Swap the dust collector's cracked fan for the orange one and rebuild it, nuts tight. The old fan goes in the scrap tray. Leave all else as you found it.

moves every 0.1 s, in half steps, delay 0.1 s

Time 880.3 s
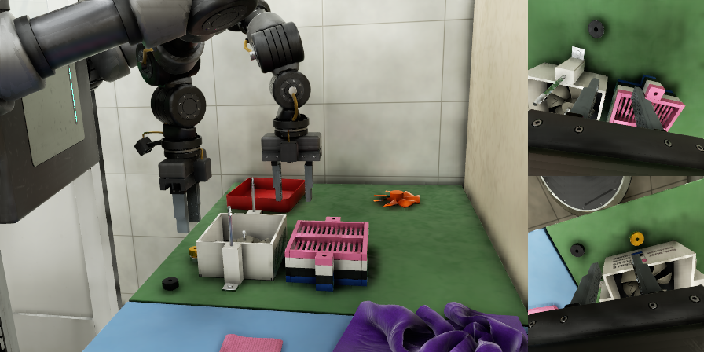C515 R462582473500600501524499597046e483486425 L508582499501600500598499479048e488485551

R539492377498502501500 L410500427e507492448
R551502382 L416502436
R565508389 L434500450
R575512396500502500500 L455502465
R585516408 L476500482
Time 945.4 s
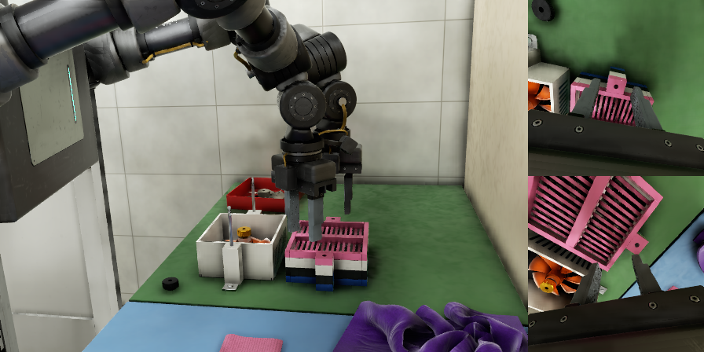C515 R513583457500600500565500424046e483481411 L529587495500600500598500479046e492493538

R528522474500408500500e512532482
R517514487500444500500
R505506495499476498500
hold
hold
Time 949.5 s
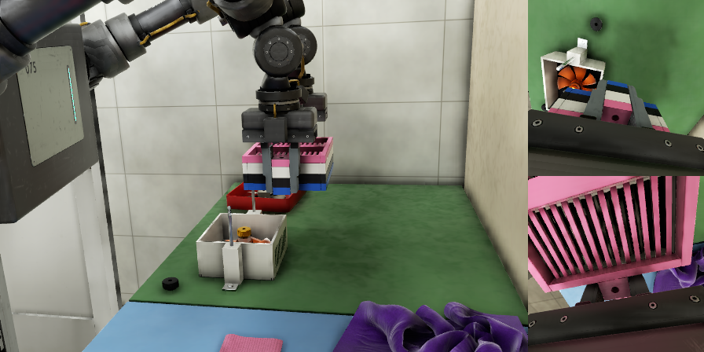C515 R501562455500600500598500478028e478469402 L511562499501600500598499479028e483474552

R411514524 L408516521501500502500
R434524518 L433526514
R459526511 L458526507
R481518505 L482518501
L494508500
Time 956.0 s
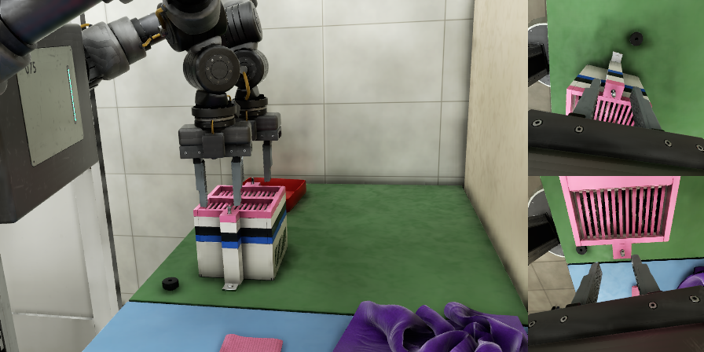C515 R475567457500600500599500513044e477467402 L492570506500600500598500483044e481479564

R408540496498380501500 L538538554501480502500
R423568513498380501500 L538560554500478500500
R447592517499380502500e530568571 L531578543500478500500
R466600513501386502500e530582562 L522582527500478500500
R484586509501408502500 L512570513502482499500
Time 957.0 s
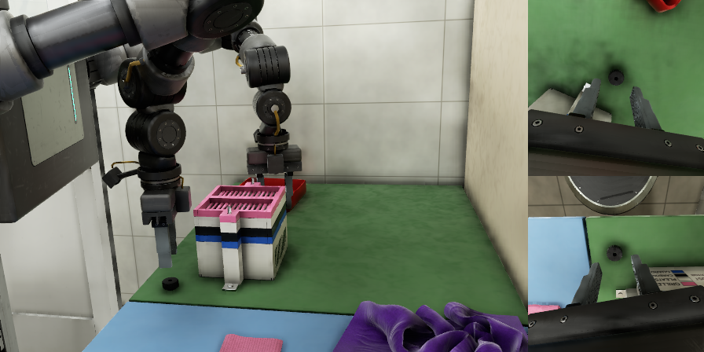C515 R455592458500600500499500600044e484486418 L502592519500600500600500508044e484496571

hold
R501512498 L500512500
R501526496 L500528500
R499544496 L500544500e509522487
R499550498 L502550499e509528489
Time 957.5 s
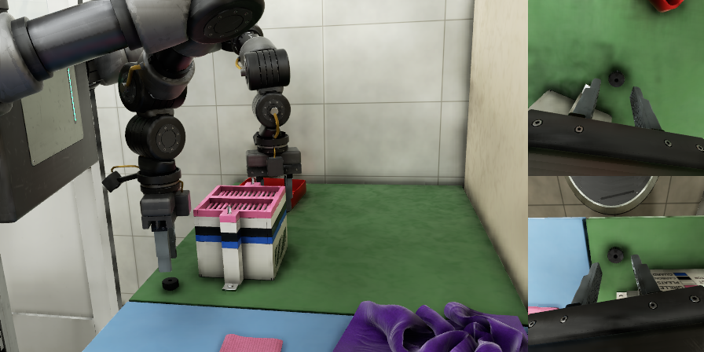C515 R454594458500600500499500600044e485489419 L501595519500600500600500508044e484498571

R499544498 L500542500
R500530500 L498530501
R500516500 L500516500
R500508500
hold
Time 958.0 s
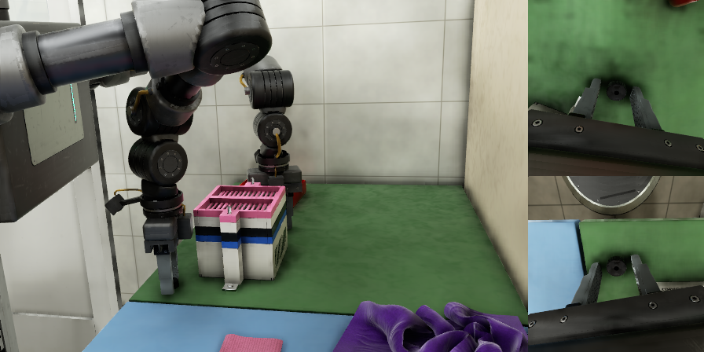C515 R454603457500600500499500600044e487498420 L501604519500600500600500508044e486503570

hold
hold
R500498500500500500460 L500500500500498500460
R500498500500500500460 L500500500502498499460
R500500500500500500460 L500500500502500499460
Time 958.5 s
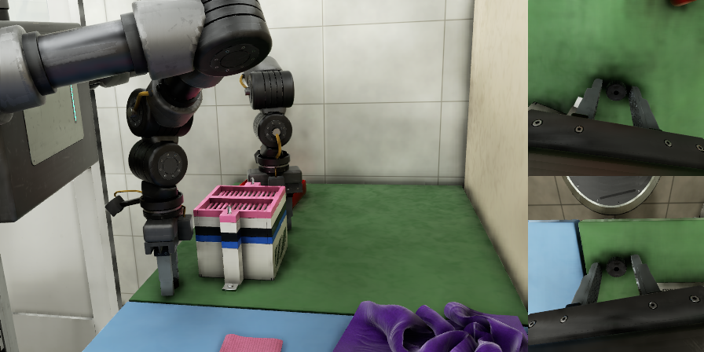C515 R455604457500600500499500600043e487498420 L502604519500600500600500509026e486503569

hold
R500500500500500500472
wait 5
R500502500
hold
hold
R499482498500506500500 L500482500
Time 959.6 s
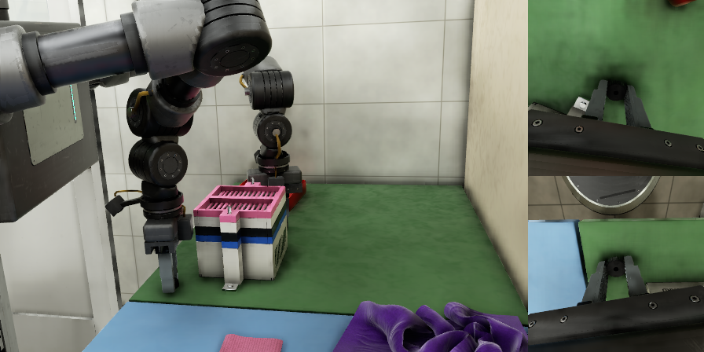C515 R455604457500600500499500600025e487498420 L502604519500600501600500508026e486503569

R499458498500516500500 L500460500
R503426497500530500500e483424484 L497430497500498500500
R509402495500542500500 L494410493500496500500
R520386490500552500500 L491392490501496502500
R534386487500556500500 L486386481501496502500e478418496
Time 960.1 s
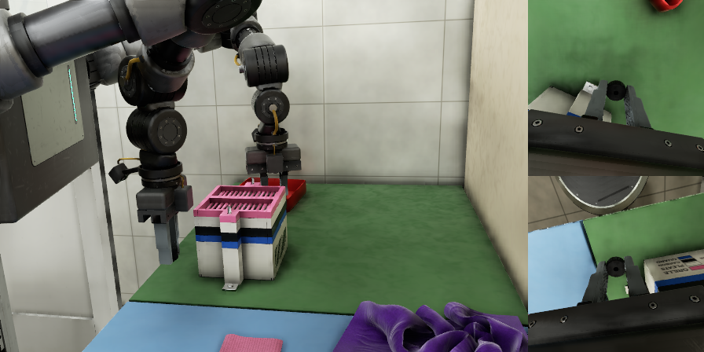C515 R456585456500600500527500596025e483480414 L501586518500600500599500510026e483491571

R558396486500558500500 L481388468e479418485
R579412493500556500500 L471400454500496500500e484426473
R591442508500552500500 L461430442
R594470526500548500500 L459462441501496502500
R573498532500538500500 L469498455
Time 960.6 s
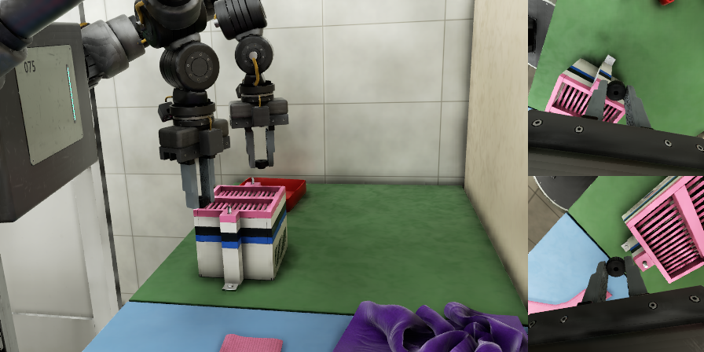C515 R473566456500600500565500576025e477467402 L494565508501600501599499513026e480477566

R547512529500528500500 L482518472
R521512517 L492520488
R508506506499506498500 L496508495
hold
hold
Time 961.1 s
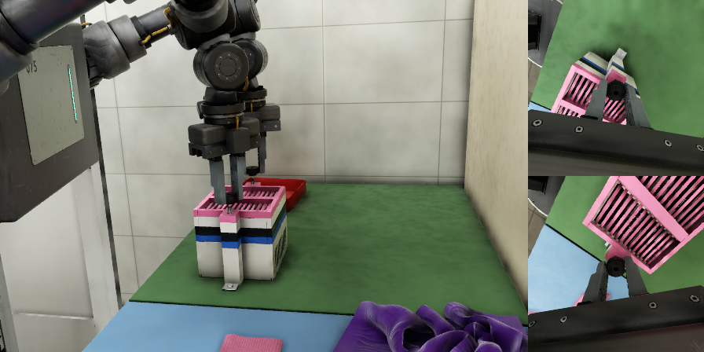C515 R482568461500600500577500564025e479470405 L491568503500600501599500514026e482477560

hold
R500504500500498500500 L501506502
R500508500500492500500 L501510502498492501500
R498510501500460500500 L501510502500460500500
R500508500500424500500e494492508 L500508500500426500500e502506501
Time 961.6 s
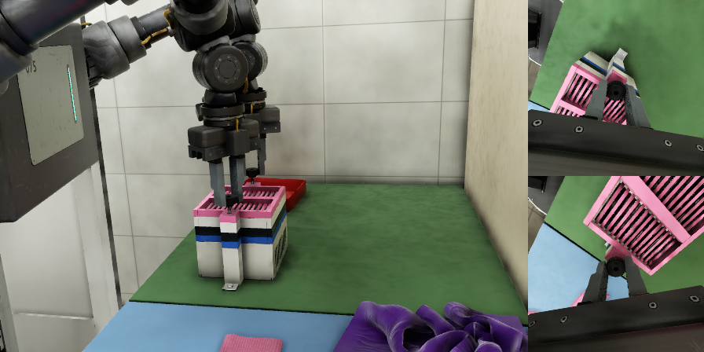C515 R481569461500600500570500572025e479470406 L491569503499600500597501524026e483479560

R500506500500404500500e492488508 L500506500500406500500e502504499
R500504500500400500500 L500504500499402498500
R500504500500400500500 L500504500500400500500
R500506500500408500500 L500506500500406500500
R500504500500440500500 L500504500500440500500
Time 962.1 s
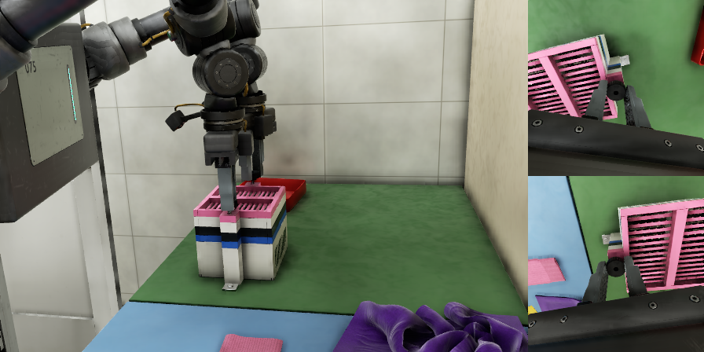C515 R481570461500600500501500600025e478468407 L491570503500600500554500584026e483480560

L500502500500476500500
hold
R500500500500500500500
L500498500500500500500
R500502500 L500502500
R500506500 L500506500
R500508500500526500500 L500508500500526500500
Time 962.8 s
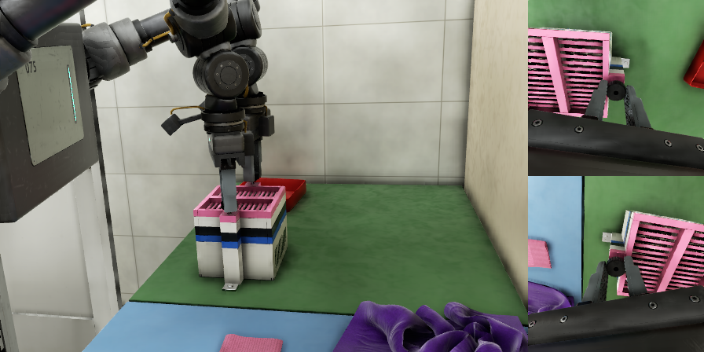C515 R481571461500600500482500598024e478468407 L491571503500600500537500593026e484482561

R500504500500574500500e504508499 L500504500500574500500e499494496
R500504500500612500500 L500504500500610500500
R500504500500626500500 L500504500500626500500
R500504500500628500500 L500504500500630500500e497492497
R500504500500630500500 L500504500500630500500
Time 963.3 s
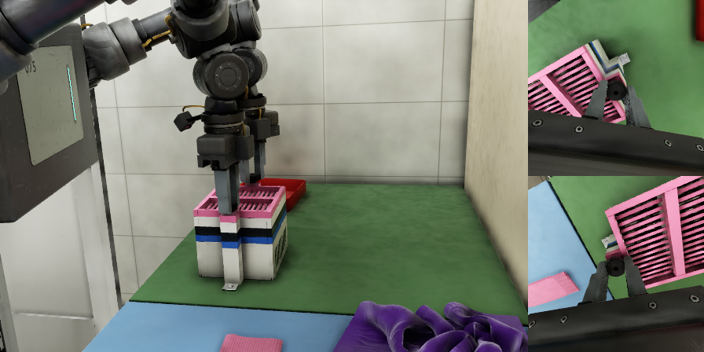C515 R481571461500600500554500584024e480472406 L490571503500600500591500542026e484480560

R500504500500630500500e509516493 L500504500500628500500
R500504500500630500500 L501504502500630500500
R500504500500630500500 L501504502500632500500e497490497
R500504500500630500500 L502504499500630500500
R500504500500630500500 L502504499500628500500
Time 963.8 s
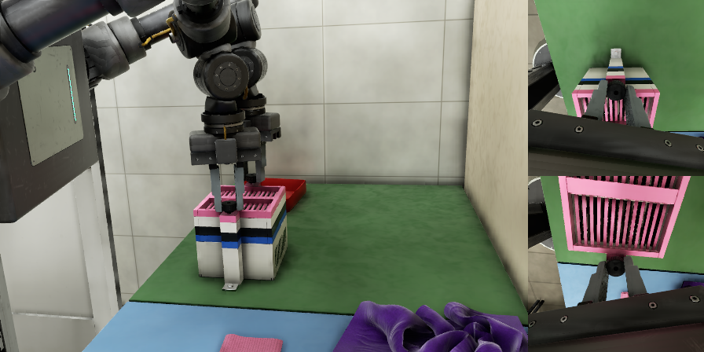C515 R481571461500600500600500500024e481475405 L490571503500600500584500446026e483479559

R500504500500630500500e507516496 L502504499500628500500
R500504500500632500500 L502504499500630500500
R500504500500630500500 L502504499500630500500e497490497
R500504500500628500500 L502504499500630500500
R500504500500630500500e505514496 L502504499500630500500
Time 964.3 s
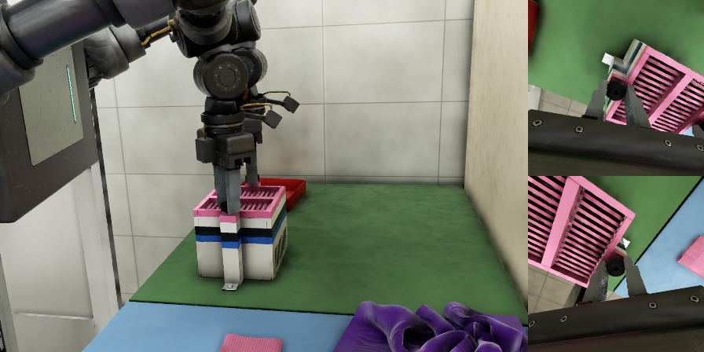C515 R481571461500600500544500410024e483479404 L490571503500600500490500401026e482477559

R500504500500630500500e499494502 L502504499500628500500
R500504500500630500500 L502504499500630500500
R500504500500630500500e502504499 L502504499500630500500e496490495
R500504500500628500500 L502504499500628500500
R500504500500630500500e498496501 L500504500500630500500
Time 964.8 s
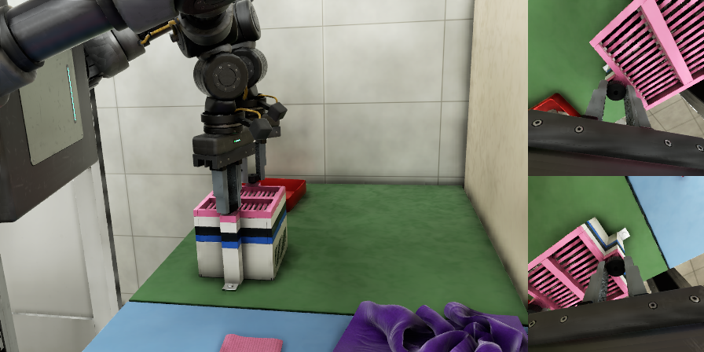C515 R481571461500600500431500428024e484481404 L490572503500600500403500476026e481474558

R500504500500630500500e498492501 L500504500500630500500
R500504500500630500500 L500504500500630500500
R500504500500630500500 L500504500500630500500
R500504500500628500500e500502500 L500504500500628500500e496492495
R499504498500632500500e495488504 L500504500500630500500
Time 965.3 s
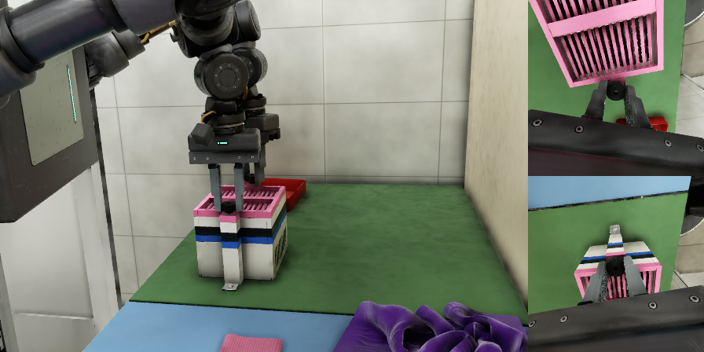C515 R481572461500600500405500530024e484481403 L490572503500600500435500576026e481472557

R499504498500602500500 L500504500500602500500
R499504498500556500500 L500504500500556500500
hold
hold
hold
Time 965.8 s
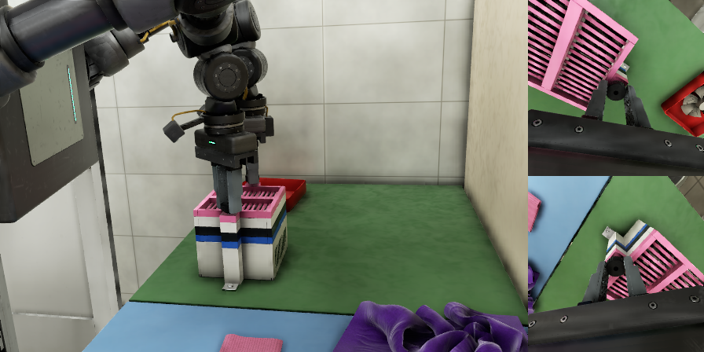C515 R481572461500600500437500577024e483480404 L491572503500600500488500599026e481471556

R499504498500492500510 L500504500500492500510
R499504498501478502500 L500504500500478500508
R499504498501440502500 L500504500500438500500
R500504500500400500500e495486504 L500502500500398500500
R500500500500378500500 L500498500500378500500
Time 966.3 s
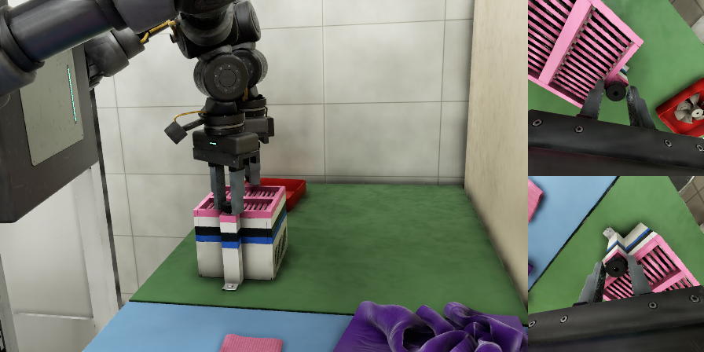C515 R481572461500600500423500564034e483480404 L491572503500600500469500595034e481472556

R498498501500372500500 L500498500500372500500e502506501
R498498501500372500500 L500500500500372500500
R500500500500370500500e491480507 L500502500500370500500e502504501
R500500500500372500500 L500500500500372500500
R500500500500372500500 L500500500500372500500
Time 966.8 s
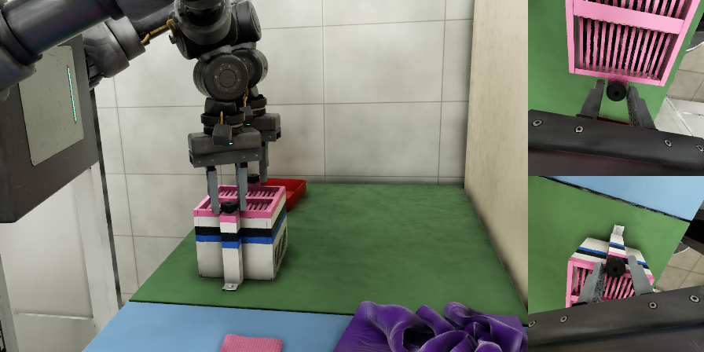C515 R481572461500600500412500452034e481474406 L491572503500600500400500506034e482474557

R500500500500372500500e491482507 L500500500500372500500
R500500500500372500500 L500500500500372500500
R500500500500372500500 L500500500500372500500e501504502
R500500500502372499500 L500500500500372500500
R500500500502372499500e489482507 L500500500500372500500
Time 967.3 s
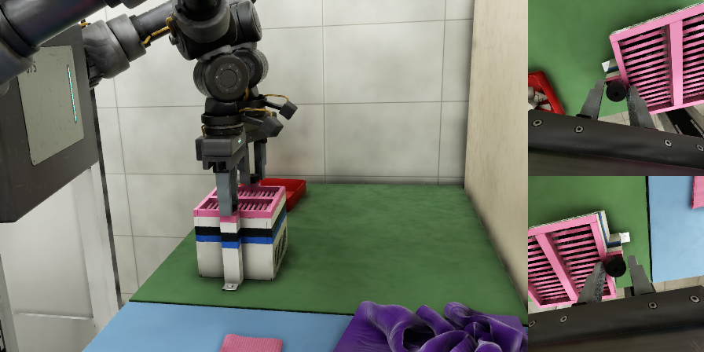C515 R481572461500600500493500400034e479471407 L491572503500600500442500419034e482476558

R500498500500372500500 L500500500500372500500
R500498500500372500500 L500500500500372500500e502504499
R500500500500372500500 L498500501500372500500
R499500498500372500500e488482509 L500500500500372500500
R500500500500372500500 L499500498500372500500
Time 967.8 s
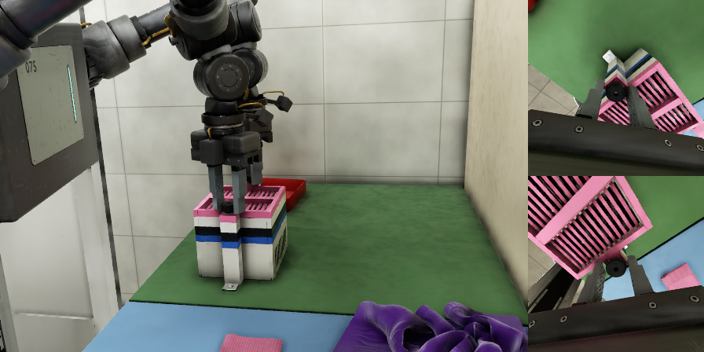C515 R481572461500600500587500450034e477467409 L491572503500600500547500412034e483478559

R500500500500372500500 L500500500500372500500
R500500500500372500500e488482509 L500500500500372500500e502504499
R500500500500372500500 L500500500501372502500
R500500500500372500500 L500500500501372502500
R500500500500372500500e487484512 L500500500500372500500e502506501
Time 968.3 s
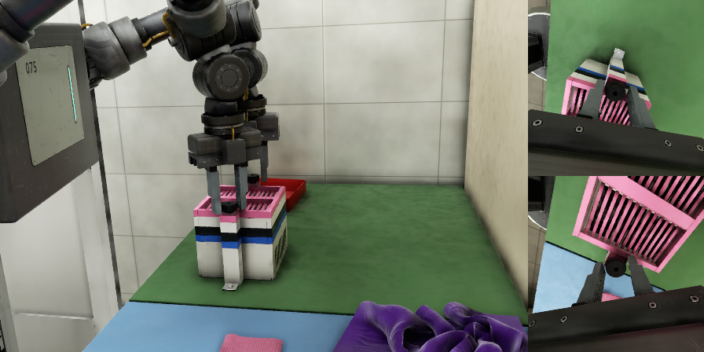C515 R481572461500600500583500555034e474463412 L491572503500600500600500502034e483480560

R500500500500380500500 L500500500500380500500
R500498500500420500500 L500498500500420500500
L498500501500466500500
R500500500501494502500 L500500500
hold
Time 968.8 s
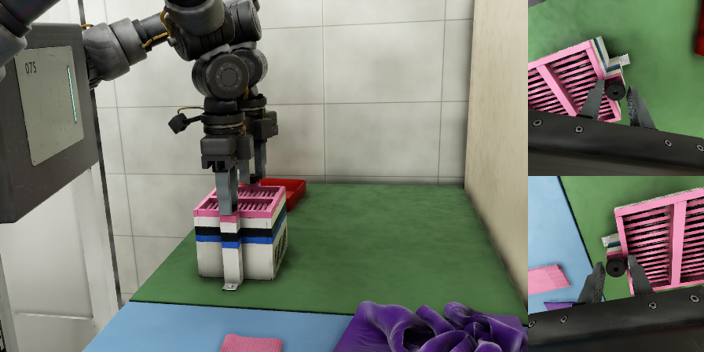C515 R481572461500600500519500598034e472460414 L491572503500600500568500573034e484481560

R500500500500500500500
R500500500500504500466 L500500500500506500466
R500500500500512500500 L500500500500512500500
R500500500500540500500 L499500498500540500500
R500500500500582500500e507506494 L500500500500582500500
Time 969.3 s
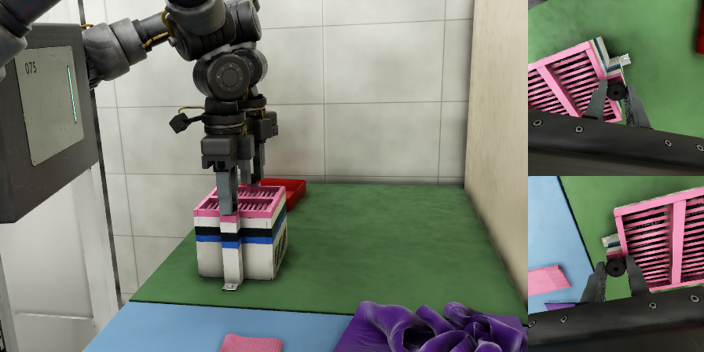C515 R481572461500600500525500597026e472461413 L491572503500600500572500569025e484481560

R500500500500614500500 L500500500500614500500
R500500500500626500500 L500500500500626500500e496488495
R500500500500630500500 L501500502500630500500
R500500500500630500500e510514491 L501500502500630500500
R500500500500630500500 L501500502500630500500
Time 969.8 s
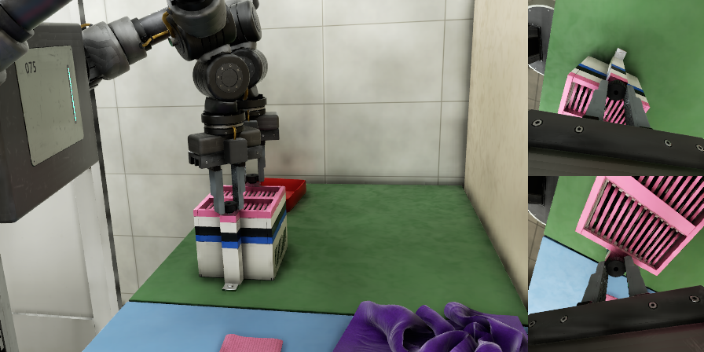C515 R481572461500600500595500533025e475464411 L490572503500600500597500477024e483479560

R500500500500628500500 L501500502500628500500e496490495
R500500500500628500500 L502500501500628500500
R500500500500630500500 L502500501500628500500
R500500500500628500500e509514493 L502500499500628500500e496490495
R500500500501628502500 L502500499499628498500
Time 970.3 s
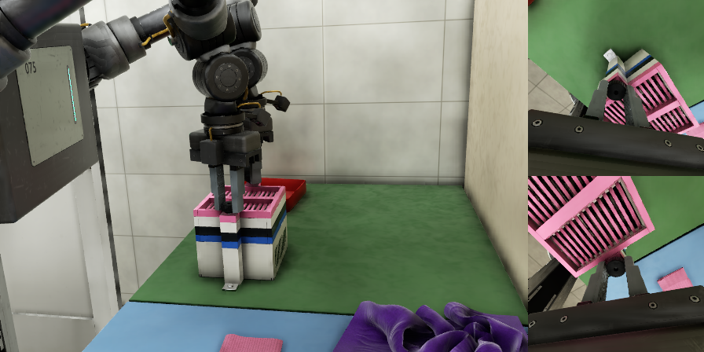C515 R481572461500600500571500429025e478468408 L490572503499600500523500403024e483478559

R500500500501628502500 L502500499499628498500
R500500500500628500500e509514493 L502500499500628500500e498490494
R500500500500628500500 L502500499499628498500
R500500500500628500500 L502500499499628498500
R500500500500628500500e509516493 L502500499499628498500e497490497
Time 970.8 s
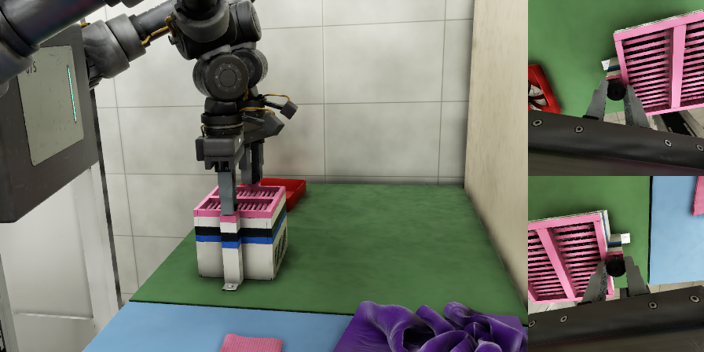C515 R481572461500600500479500402025e480472407 L490572503499600500430500428024e482476558

R500500500500628500500 L502500499500628500500
R500500500500628500500e507514494 L501500498500628500500
R500500500500628500500 L501500498500630500500
R500500500500630500500 L499500498498630501500e495490497
R500500500500628500500 L499500498498628501500
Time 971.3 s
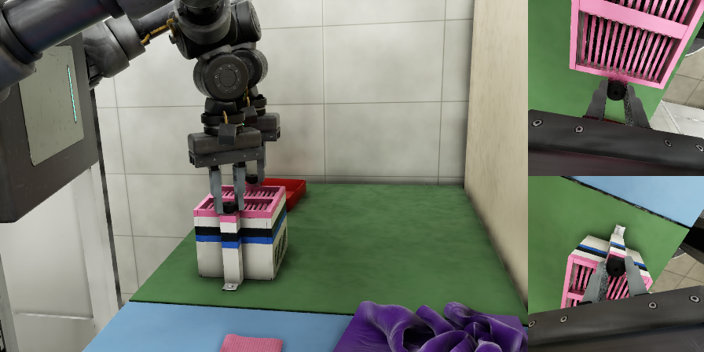C515 R481572461500600500401500486025e482477405 L491572503500600501409500541024e481473557

R500500500500630500500e507514494 L499500498498630501500
R500500500500628500500 L499500498500628500500
R500500500500602500500 L499500498500602500500
R500500500500554500500 L499500498500554500500
hold
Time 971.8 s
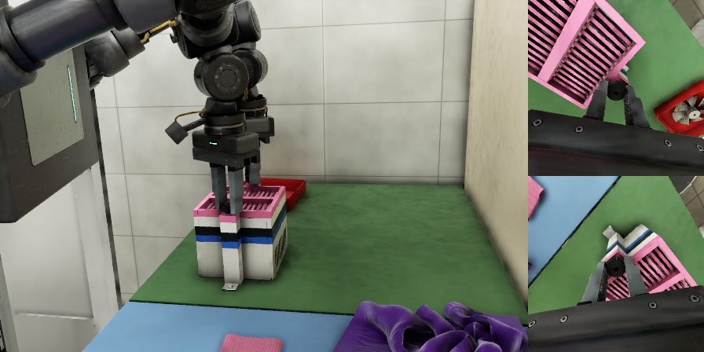C515 R481572461500600500431500573025e484480404 L491572503500600500480500598024e481472556

hold
hold
R500500500500492500510 L500500500500492500510
R500500500500478500509 L500500500500478500500
R500500500500438500500e494486502 L500500500500438500500e501500502
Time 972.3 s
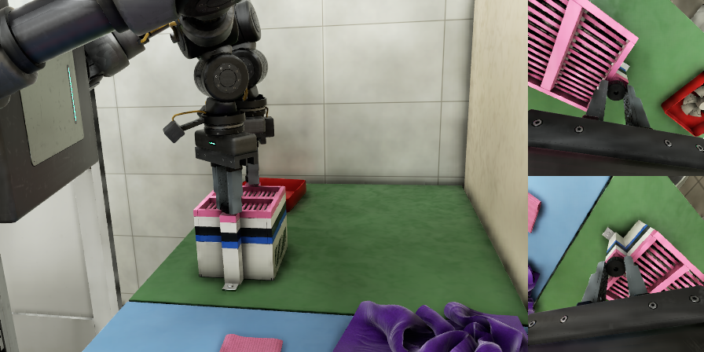C515 R481572461500600500434500575035e484480404 L491572503500600500485500599031e481472556

R500500500500400500500 L500500500500398500500
R500500500500378500500 L498500501500378500500
R499500498500374500500e493482504 L498500501500374500500e502506506
R500500500500372500500 L500500500500372500500
R500500500500372500500 L500500500500370500500
